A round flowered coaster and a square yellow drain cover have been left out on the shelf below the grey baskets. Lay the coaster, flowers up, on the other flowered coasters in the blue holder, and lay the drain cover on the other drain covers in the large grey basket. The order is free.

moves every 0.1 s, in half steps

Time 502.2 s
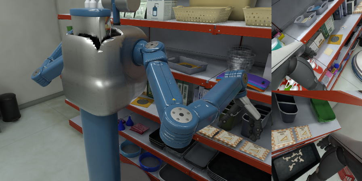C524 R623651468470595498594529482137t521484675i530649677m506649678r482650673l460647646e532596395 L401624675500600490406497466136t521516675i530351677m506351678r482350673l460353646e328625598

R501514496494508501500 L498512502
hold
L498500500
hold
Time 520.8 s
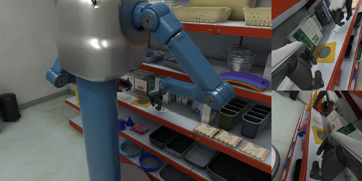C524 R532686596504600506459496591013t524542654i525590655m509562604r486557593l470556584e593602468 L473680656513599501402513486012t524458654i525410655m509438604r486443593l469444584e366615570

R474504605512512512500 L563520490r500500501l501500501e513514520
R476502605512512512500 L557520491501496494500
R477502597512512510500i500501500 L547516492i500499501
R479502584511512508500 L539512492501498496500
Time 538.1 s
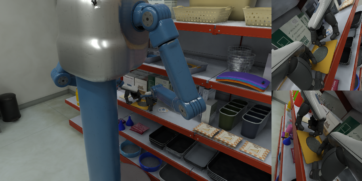C524 R522699619497599517483483597016t524540655i524592657m509562605r486557594l470556585e567623479 L493700642517599503402517490016t525460656i525407657m509439605r486443594l470444585e368618580

R464496479 L482496464e489488467
R462494480 L482496464e487486468
R464494477t507511496 L482498464e487486470
R467494481 L484498466t507489496e489486471
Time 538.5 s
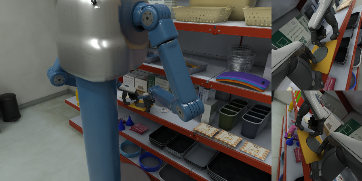C524 R517699614497599517483483597016t524540655i524592657m509562605r486557594l470556585e563623474 L488700637517599503402517490016t524461655i525407657m509439605r486443594l470444585e364615575

R469496485 L487496470e492488475
R474494490 L492496475e495492479
R476494492 L497496480e497494482
R481498495 L499500484e502498486
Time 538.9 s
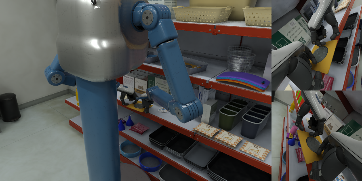C524 R514699611497599517483483597016t524540655i524592657m509562605r486557594l470556585e561623471 L486700634517599503402517490016t524461655i525407657m509439605r486443594l470444585e361613573

R484502501 L504504485e506500487
R490504502 L502506489e506502489
R496504499 L499504494e503502493
R501500496 L494502499e500500498
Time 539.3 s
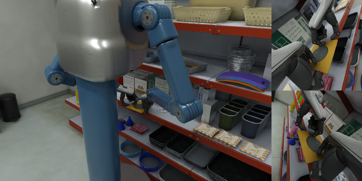C524 R514701610497599517483483597014t526542654i524592657m509562605r486557594l470556585e560623470 L485702634517599502402517490015t526459654i525407657m509439605r486443594l470444585e361612573

R507496493 L490498502t506490497e494496501
R509490491 L488492504e492494501
R509486491t503505498 L489486506t503494499e492494501
R508478489t501502499 L487478506t501498500e490490500
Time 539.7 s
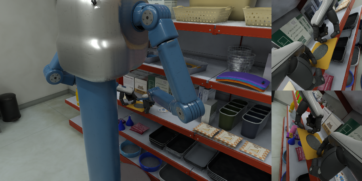C524 R516699609497598517483483597006t530550651i525592656m509562605r486557594l470556585e562621468 L483700636517598502402517489006t530451652i525407657m509439605r486443594l470444585e359611574

R510472484t499499501 L481470507500500500500t499501501e484486501
R510464476t495493503 L472464504t496507502
R506462465t495492503e522478470 L462460502t495508502
R503456459t496493502 L457458497
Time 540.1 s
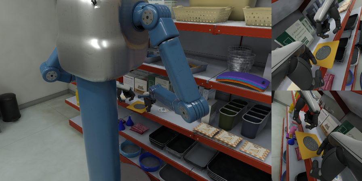C524 R518692603497598517484483597013t526543654i525592656m509562605r486557594l470556585e565618464 L477693637517598502402518489013t526457655i525407657m509439605r486443594l470444585e353607574

R501458457 L455458495
R500462462 L459462495t499501500
R501468467 L465468494
R502474473t499500500 L471474497
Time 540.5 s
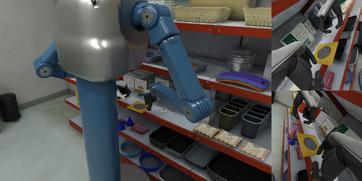C524 R519685596497598517484482597015t525541655i525592656m509562605r486557594l470556585e567613456 L469686636518598502402518489015t525459655i525407657m509439605r486443594l470444585e345599574

R501480482 L479482495
R500488486 L486488498
R499494492 L494494499
hold
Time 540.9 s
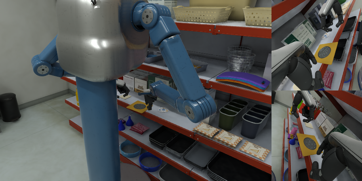C524 R519683594497598517484483597015t524541655i525592656m509562605r486557594l470556585e568611454 L467683635517598502402518489015t525459655i525407657m509439605r486443594l470444585e342596574

hold
hold
Lt500501501i500499502m500500501
Lt500508510i499489512m499499511
Lt499525520i500470521m498487542
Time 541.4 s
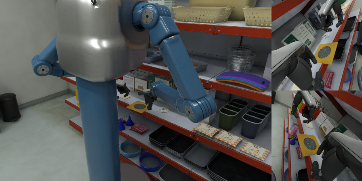C524 R519683594497598517484483597015t524541655i525592656m509562605r486557594l470556585e568611454 L467684635517598502402517489023t525464661i524400665m509439612r486443594l470444585e342596574

Lt500542521i505454518m498449566
Lt499540512i506459507m500421557
Lt498532501i508478499m501436529
Li506492498m502465504
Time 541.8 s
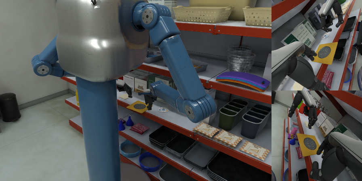C524 R519683594497598517484483597015t524541655i525592656m509562605r486557594l470556585e568611454 L467684635517598502402517489131t523511677i531354678m508364678r486443594l470444585e342596574

Lt498508498m501483500
Lm501489500
R501498496 L499498496t499494501i500502500m500505500
R508498487500502500500 L500498488501502494500t500490502i500505501m500505500
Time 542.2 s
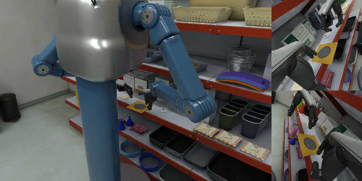C524 R519683594497599517484483597015t524541655i525592656m509562605r486557594l470556585e568611454 L467683635518598502402518489135t521512676i534354678m509357678r486443594l470444585e342596574

R516496475498504498500 L500496476500502488500t500491501i500505501m500504500e480478503
R524496462498506498500 L500496464501504480500t500494500i500506500m500502500e466464516
R533494452496508499500 L501494455500504476500t500496500i500505500m500505500e459456533
R538494445496510501500 L499496454500506476500t500495500i500504500e457454549
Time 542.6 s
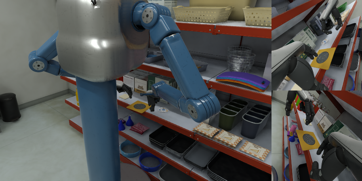C524 R524682586498599515488485598015t524541655i525592656m509562605r486557594l470556585e570607448 L468682628531595502405531492121t521503677i533361678m509362678r486443594l470444585e336589577

R538492445496510501500 L499496458500504478500t500495500i500505500m500505500e470466529
R541494443496510499500 L500500460500504478500t500495500i500505500m500505500e494488475
R547494440496512499500 L503500457500504474500t500495500i500505500m500505500e519508420
R550494435494512499500 L505500457501502471500t500495500i500505500m500505500e541520388
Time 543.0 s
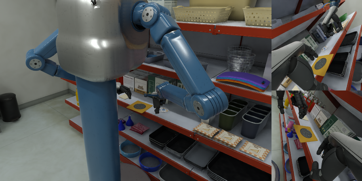C524 R533681574499599513496487599015t524541655i525592656m509562605r486557594l470556585e572597438 L469682620546589502411546495108t522497677i533367678m509367678r486443594l470444585e334586573

R552494433494512499500 L507502458501500471500t500496500i500505500m500505500
R552492435494512499500 L510510464504498473500t500496500i500505500m500505500
R555494436494512499500 L512514472504496473500t500496500i500505500m500505500
R555494438494512499500 L513520478502492475500t500496500i500505500m500505500e562528429
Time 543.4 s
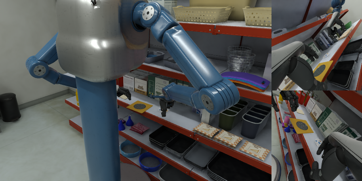C524 R544679561499600509504491600015t524541655i525592656m509562605r486557594l470556585e576585428 L471683613562578506422562496097t522492677i533373678m509374678r486443594l470444585e346591551

R555494440494512499500 L514522484502490477500t500496500i500505500m500505500e549526454
R555494440493512497500 L514526488503488479500t500496500i500505500m500505500e550526461
R558494442493512497500 L515528492503486479500t500496500i500505500m500505500e560530458
R557494440494514499500 L515530495503484479500t500496500i500505500m500505500e568532457
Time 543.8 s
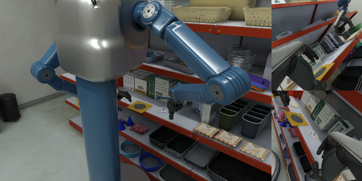C524 R556678549500600506512494599015t524541655i525592656m509562605r486557594l470556585e581571421 L475688611572568514433574491086t522487677i533380678m509380678r486443594l470444585e358596541

R559494442494514499500 L516532497503484481500t500496500i500505500m500505500
R558494442494512499500 L516532497503484483500t500496500i500505500m500505500
R554494445494512499500 L516530499503484483500t500496500i500505500m500505500
R549494452494510499500 L516532499503484483500t500496500i500505500m500505500e561530486
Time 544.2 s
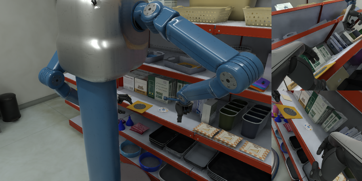C524 R568677537499600503521498598015t524541655i525592656m509562605r486557594l470556585e585557417 L478694611579557524445582486075t522483677i533386678m508386678r486443594l470444585e372603535

R540494459494508499500 L516532499501484482500t500496500i500505500m500505500e545530503
R531496469496508499500 L518530501501484484500t500496500i500505500m500505500e533530517
R521498478 L525528504503486483500t500496500i500505500m501505500e528532526
R512498488498504498500 L534522509504490487500t500496500i500505500m501505500e524532533
